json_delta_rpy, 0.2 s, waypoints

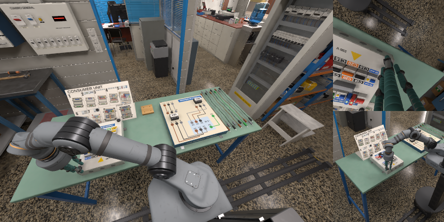R 341 541 76, 2 0 -100, -93 37 -2, 35. Base. Camera 16 145 737, 65 -21 -73, -30 -95 0

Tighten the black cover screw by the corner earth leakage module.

{"arm": {"position": {"x": 0.3, "y": 0.1, "z": 0.1}, "rotation": {"roll": -0.8, "pitch": 0.6, "yaw": 47.7}}, "base": {"forward": 0.1, "left": 0.7, "turn_left": 0.0}}
